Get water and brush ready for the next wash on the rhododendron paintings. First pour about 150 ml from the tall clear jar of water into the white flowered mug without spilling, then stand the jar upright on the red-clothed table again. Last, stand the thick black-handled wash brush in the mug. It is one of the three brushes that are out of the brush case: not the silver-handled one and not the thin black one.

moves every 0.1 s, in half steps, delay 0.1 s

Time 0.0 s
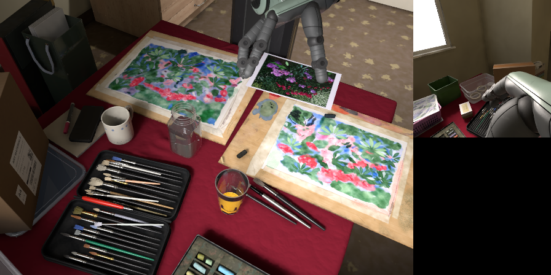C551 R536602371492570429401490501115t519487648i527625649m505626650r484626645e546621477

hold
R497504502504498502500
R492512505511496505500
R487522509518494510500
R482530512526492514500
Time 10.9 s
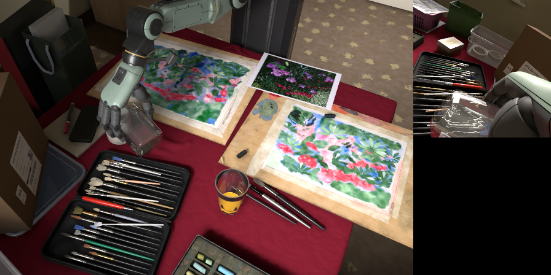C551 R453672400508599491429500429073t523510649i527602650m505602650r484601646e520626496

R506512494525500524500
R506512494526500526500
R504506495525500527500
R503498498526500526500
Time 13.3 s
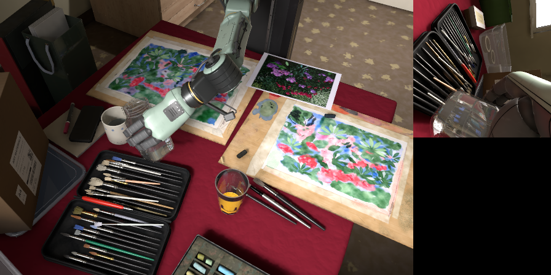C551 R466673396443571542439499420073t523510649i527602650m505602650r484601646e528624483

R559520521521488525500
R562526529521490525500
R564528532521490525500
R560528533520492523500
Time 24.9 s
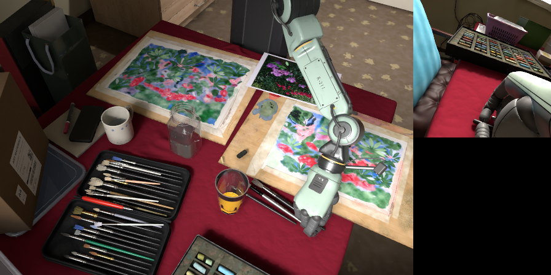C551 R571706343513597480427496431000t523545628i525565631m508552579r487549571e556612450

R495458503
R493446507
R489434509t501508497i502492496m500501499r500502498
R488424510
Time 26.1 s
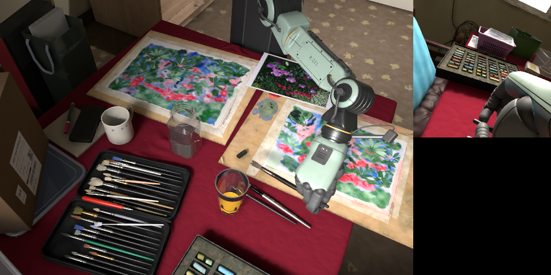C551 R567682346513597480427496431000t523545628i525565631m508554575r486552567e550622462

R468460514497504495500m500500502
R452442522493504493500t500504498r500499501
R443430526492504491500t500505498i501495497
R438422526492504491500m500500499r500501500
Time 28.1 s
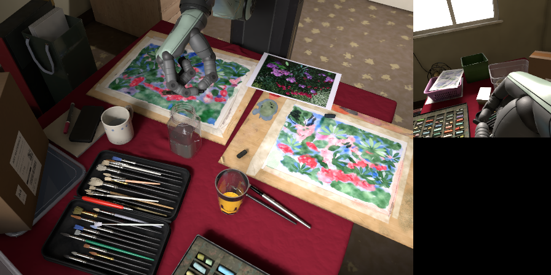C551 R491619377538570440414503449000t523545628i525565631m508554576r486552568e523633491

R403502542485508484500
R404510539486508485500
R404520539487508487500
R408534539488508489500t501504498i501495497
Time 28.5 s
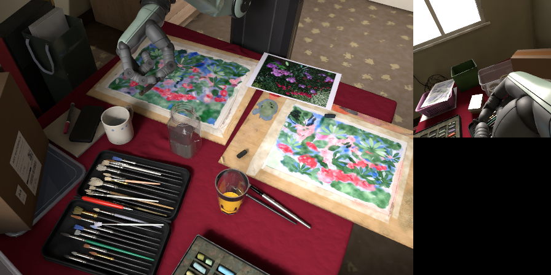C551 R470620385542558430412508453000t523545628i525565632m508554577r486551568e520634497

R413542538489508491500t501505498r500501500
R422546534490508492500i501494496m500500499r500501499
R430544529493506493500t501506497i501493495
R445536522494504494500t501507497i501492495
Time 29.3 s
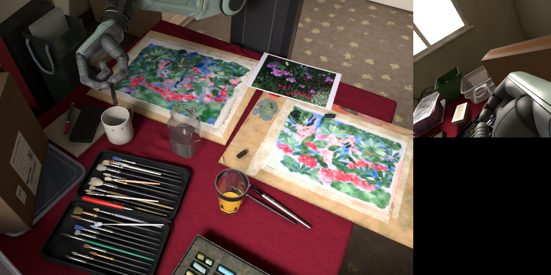C551 R447633395542547423410511457000t523545628i525565631m508554576r486552568e517634500

Rt501504498i501495497m500500499
R500502500t501503499i501496498m499500500
R499518503496500498500m500500501r500500501
R498542504492498498500t500503499
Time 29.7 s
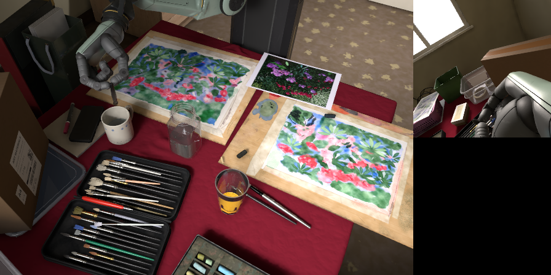C551 R447634395543547422410511457000t523545628i525565631m508554576r486552568e517634501

R496560508493498500500r500499501
R493566514496500501500i501495497
R492568517t501505498i501494496
R492568517m500500499r500501499
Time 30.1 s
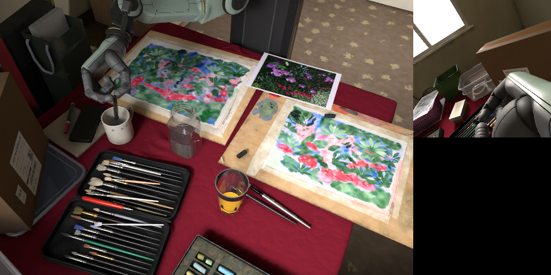C551 R446648397543544421411509456000t523545628i525565631m508554577r486551569e520634503

R492556513t501506497i501493495
R494542509t501507497i502492495
R496532508
R497528507
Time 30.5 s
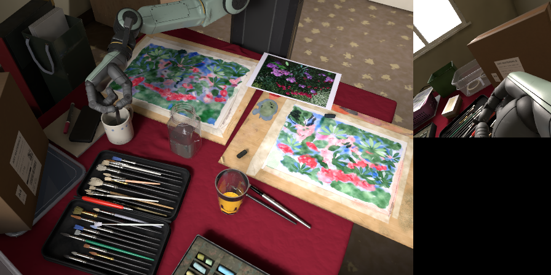C551 R444659400543543421411509456000t523545628i526565631m508554576r486552568e520634504

R499516503t500504499i500495497r500500499
Rt500502499i500496497
R500500500m500500501r500499501
hold
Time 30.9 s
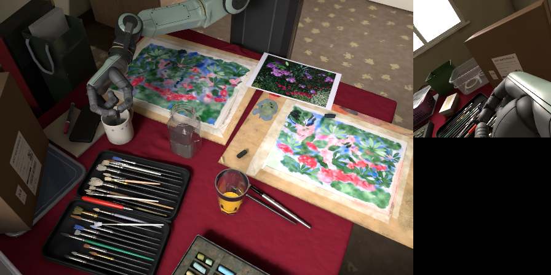C551 R444661400543544421411509456000t523545628i525566631m508554576r486552567e520634504

Ri500497498
Rt500501500i500499499r500500499
Rt500500501i500501500m500500499r500501499
R500500500499500498500t500499500r500501499
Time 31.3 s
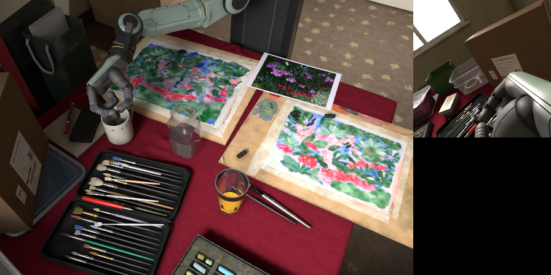C551 R444661400543544421411509456000t523544629i525566631m508554577r486551568e520634504

Rt500499500i500501500
Rt500498500i500502500m500500501r500499501
Rt500494500i499506500m500499506r500498505
Rt500491500i499509499m500500507r500497508
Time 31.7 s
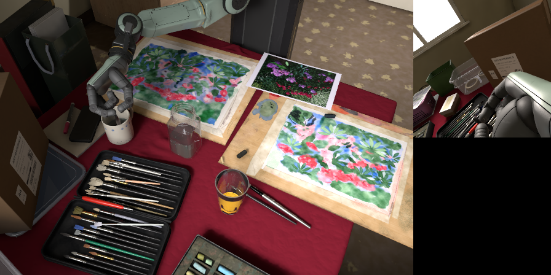C551 R444661400543543421411510456000t523542629i525569631m508554578r487551569e520634504

Ri499508499m500500507r500497508
Rt499497500m500500507r500499506
Rm500499506r500500504
R493488514t500498500i499503500r500500503
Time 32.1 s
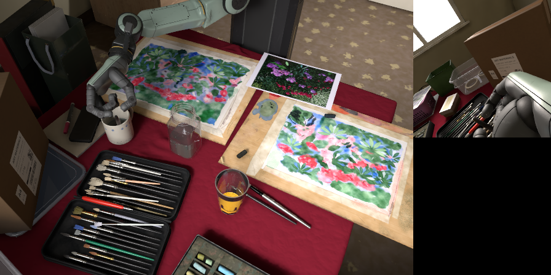C551 R444661400543543421411510456010t522535629i524577630m508553587r487548578e520634504

R484474530t500499500i499502500m500500502r500500502
R476458544t500496500i499504500
R471444555t500499500i500501500
R470436556t500496500i499504500
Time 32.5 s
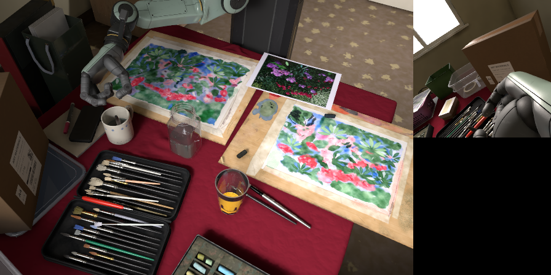C551 R439652409543543421410510457015t522533629i523580630m508553589r487548580e520634505

R473434549t500499500i500501500
R478444539t500495500i499504500
R483460528t500493501i499506500
R491478515t500493501i499507500
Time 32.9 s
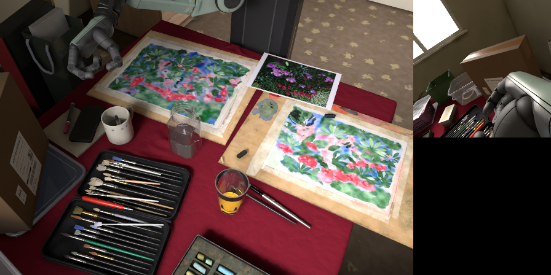C551 R434640418543543421410510457022t522528629i522585630m508553589r487548580e516634505

Rt500496500
R500498500
hold
hold
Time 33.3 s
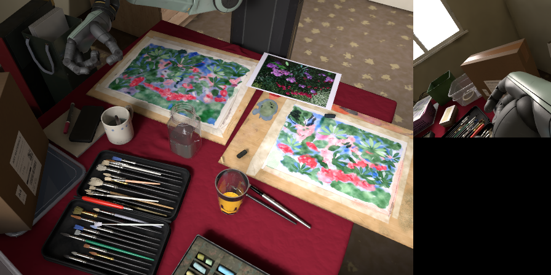C551 R434639419543543421411510456028t522524629i522589630m508553589r487548580e516634505

hold
hold
hold
hold
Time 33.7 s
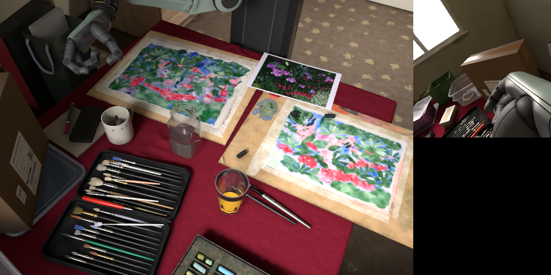C551 R434639419543543421411510456028t522524629i522589630m508553589r487548580e516634505

hold
hold
hold
hold
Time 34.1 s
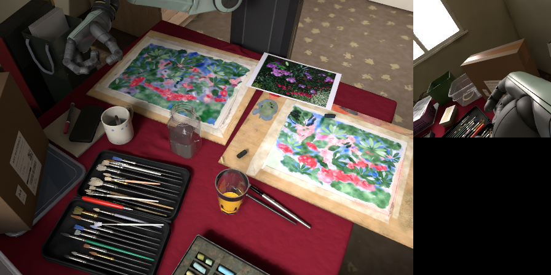C551 R434639419543543421411510456028t522524629i522589630m508553589r487548580e516634505

hold
hold
hold
hold
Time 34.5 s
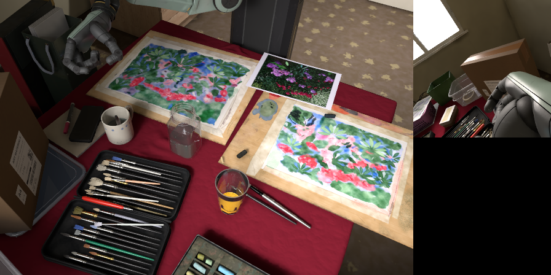C551 R434639419543543421411510456028t522524629i522589630m508553589r487548580e516634505

done
